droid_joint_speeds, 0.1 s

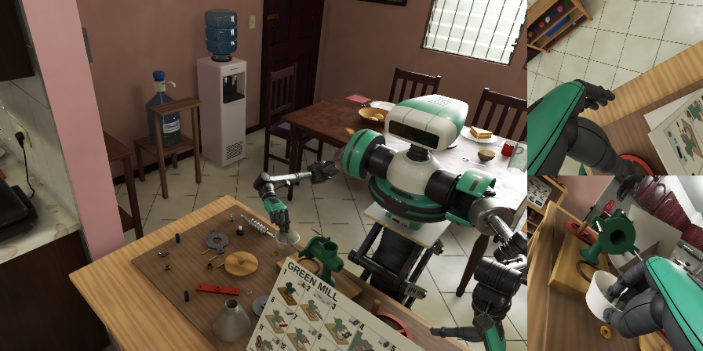R joints -12 42 28 109 112 -82 -72, 377 -301 87, 20 48 -85, 30 80 52, 0, tips 14 36 124, 23 52 125, 3 48 124, -10 43 56, -22 42 51. L joints 102 43 -64 53 66 -116 101, 598 386 290, 9 -49 -87, 9 -86 49, 96, tips 15 12 123, 21 -106 124, 4 -106 125, -13 -107 122, -28 -104 102. Torso joints 247. Base. Camera 1260 420 1026, -62 -59 -52, -71 71 4

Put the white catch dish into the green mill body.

[-0.02, -0.02, -0.02, 0.04, -0.03, 0.03, 0.01, 1.00, -0.017, 0.009, -0.004, 0.000, 0.000, 0.000, 0.001, -0.017, -0.008, 0.000, 0.000, 0.000, 0.000, 0.000, 0.000, 0.00, 0.00, 0.00, -0.01, 0.00, 0.00, -0.01, 0.00, 0.000, 0.000, 0.000, 0.000, 0.000, 0.000, 0.000, 0.000, 0.000, 0.000, 0.000, 0.000, 0.000, 0.000, 0.000, 0.000, 0.000, 0.000, 0.00]
